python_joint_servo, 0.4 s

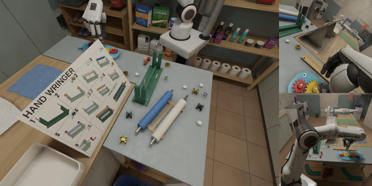R joints 33 21 91 22 68 -103, 631 -218 140, 0 0 -100, 84 54 0, 27, tips 21 42 177, 34 91 178, 9 90 178, -14 57 94, -30 55 84. Torso joints 465. Base. Camera 984 503 593, -40 -43 -81, -73 68 0
arm.servo_j([0.579, 0.372, 1.585, 0.377, 1.183, -1.803])
arm.gripper.move(0.027)
arm.move_thumb(0.021, 0.042, 0.177)
arm.move_index(0.034, 0.091, 0.178)
arm.move_middle(0.009, 0.090, 0.178)
arm.move_ring(-0.014, 0.057, 0.094)
arm.move_little(-0.030, 0.055, 0.084)
torso.move(0.465)
base.move(0.000, 0.000, 0.000)

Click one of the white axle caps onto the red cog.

arm.servo_j([0.446, 0.279, 1.687, 0.372, 1.234, -1.869])
arm.move_index(0.033, 0.091, 0.178)
arm.move_middle(0.009, 0.091, 0.178)
arm.move_ring(-0.014, 0.057, 0.093)
